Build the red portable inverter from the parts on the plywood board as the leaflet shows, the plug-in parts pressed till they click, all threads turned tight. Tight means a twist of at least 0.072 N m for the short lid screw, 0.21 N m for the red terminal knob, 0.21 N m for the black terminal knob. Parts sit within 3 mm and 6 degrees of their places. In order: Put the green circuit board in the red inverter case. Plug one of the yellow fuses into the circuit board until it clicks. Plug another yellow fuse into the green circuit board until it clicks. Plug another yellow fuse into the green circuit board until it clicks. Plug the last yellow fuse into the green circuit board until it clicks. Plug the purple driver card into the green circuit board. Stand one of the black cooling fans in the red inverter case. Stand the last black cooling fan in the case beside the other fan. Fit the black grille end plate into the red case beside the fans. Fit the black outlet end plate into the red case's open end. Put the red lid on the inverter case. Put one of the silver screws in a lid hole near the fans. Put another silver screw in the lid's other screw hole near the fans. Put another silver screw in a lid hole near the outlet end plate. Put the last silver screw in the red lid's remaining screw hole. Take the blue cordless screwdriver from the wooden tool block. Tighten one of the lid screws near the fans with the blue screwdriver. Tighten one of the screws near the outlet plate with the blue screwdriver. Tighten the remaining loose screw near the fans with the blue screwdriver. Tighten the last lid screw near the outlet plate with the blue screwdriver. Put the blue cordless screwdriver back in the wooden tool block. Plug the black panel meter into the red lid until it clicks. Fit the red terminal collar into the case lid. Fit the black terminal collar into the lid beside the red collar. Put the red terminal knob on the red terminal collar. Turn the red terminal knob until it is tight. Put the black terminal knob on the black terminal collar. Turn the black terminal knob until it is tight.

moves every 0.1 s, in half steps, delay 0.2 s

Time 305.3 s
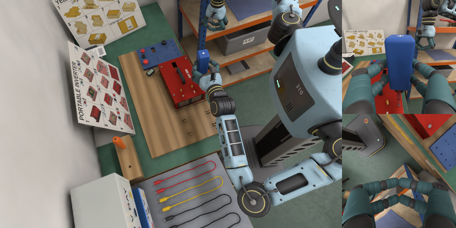C563 R541676450500600500409500541000t519493608i519507609m481507609r481494609e612638472 L522665386475515596597500525035t519528631i519476629m481476629r481527631e554669260

R544442503e539486490 L504498499498502499500
R559426506e554466484 L506498499498498500500
R569414505e563452478 L506500500498492500500
R569414505e561444472 L506500500500488500500
R559426504e553448472 L506500499500486500500
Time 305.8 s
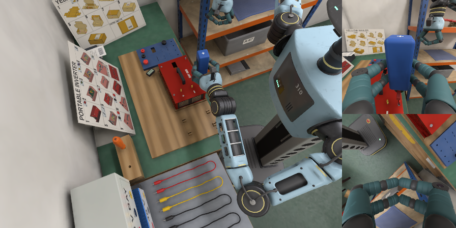C563 R548667451499600500409500541000t519493608i519507609m481507609r481494609e617636470 L522665386474516595596500527035t519528631i519476629m481475629r481527631e554670260

R544444503e541456475 L503498497500484500500
R527468501 L503494497500488500500t500475491r500461479
L501490498
L501486498
L502482500t500477492i501534486r500462480
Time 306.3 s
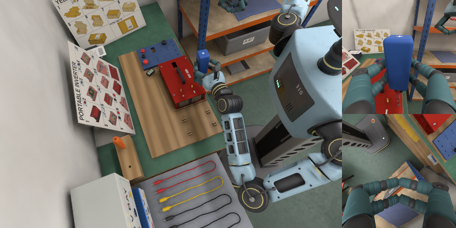C563 R558654452500600500409500541000t519493608i519507609m481507609r481494609e628627465 L522664386464516592593499537036t519527631i519475630m481474630r481526630e558679264

L500476506
L495472522500502500500
L481476554500504502500
L464486585500506502500
L455494608500508502500
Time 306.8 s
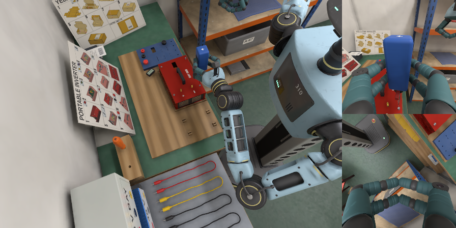C563 R558654452500600500409500541000t519493608i519507609m481507609r481494609e628627465 L521660390465516592593500536036t519527631i519475630m481474630r481526630e555676269

L452498615500508502500
L452498615500508502500
L456498612500508502500i501533486m501535485
L460496597500508502500
L468496578
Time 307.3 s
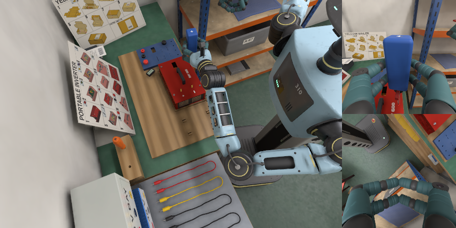C563 R558654452500600500409500541000t519493608i519507609m481507609r481494609e628627465 L510660415471516594596500530036t519527631i519475630m481474630r481526630e547666290

L478496551500502500500
L485496533
L491496515500500500500
L495496505500500502500
Rr500501499
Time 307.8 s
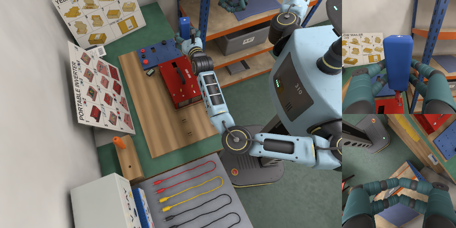C563 R558654452500600500409500541000t519493608i519507609m481507609r481494609e628627465 L505659427473516595596500527036t519527631i519474630m481474630r481526630e545657301

hold
hold
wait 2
L508502500
L513508501
L515514502
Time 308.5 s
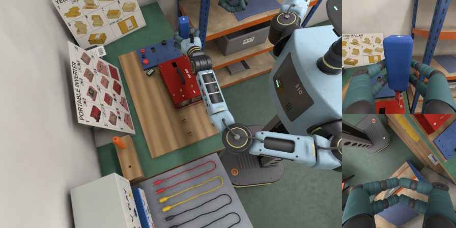C563 R558654452500600500409500541000t519493608i519507609m481507609r481493609e628627465 L505659428473516595596501527036t519527631i519474630m481474630r481526630e545656303

L515514502
L511512501
Rr500502499 L508510498
L503508497
L503506497
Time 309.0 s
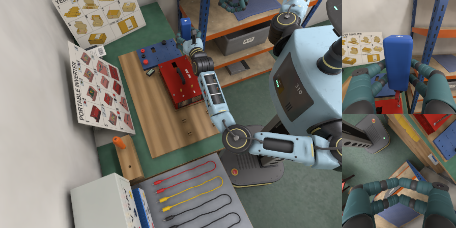C563 R558654452500600500409500541000t519493608i519507609m481507609r481493609e628627465 L507662429473516595596501527036t519527631i519474630m481474630r481526630e546659303

L503506497
L503508497
L503510497
L501512498
hold
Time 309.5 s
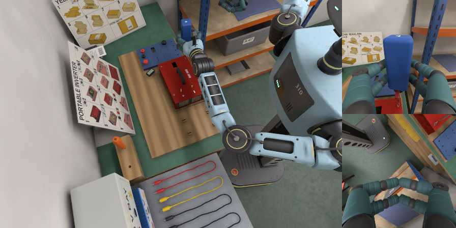C563 R558654452500600500409500541000t519493608i519507609m481507609r481493609e628627465 L507663428473515595596501527036t519527631i519474630m481474630r481526630e546660303

hold
L500512500
hold
hold
hold
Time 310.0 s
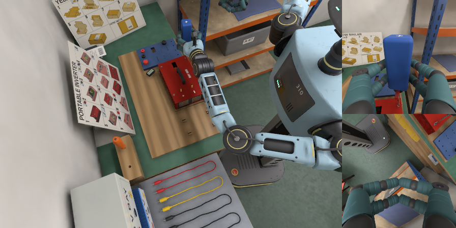C563 R558654452500600500409500541000t519493608i519507609m481507609r481493609e628627465 L507664428473514595596501527036t519527631i519474630m481474630r481526630e546660304

L500512498
hold
L500512498
hold
hold
